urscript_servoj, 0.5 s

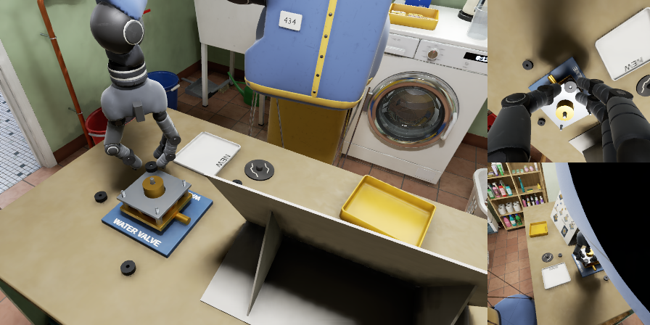R joints 127 37 -123 117 -69 22 31, 679 -197 108, -1 0 -100, -70 71 1, 26, tips 0 -25 176, 15 23 179, -15 23 178. Torso joints 580. Camera 1090 161 552, -71 -25 -66, -36 93 3
servoj([2.2202, 0.6381, -2.1508, 2.0410, -1.2040, 0.3890, 0.5400])
rq_move(212)
set_thumb([0.000, -0.025, 0.176])
set_index([0.015, 0.023, 0.179])
set_middle([-0.015, 0.023, 0.178])
set_torso([0.580])

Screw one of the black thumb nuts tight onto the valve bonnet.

servoj([2.2699, 0.6050, -2.2259, 2.0493, -1.1330, 0.3985, -0.3966])
set_thumb([0.000, -0.024, 0.176])
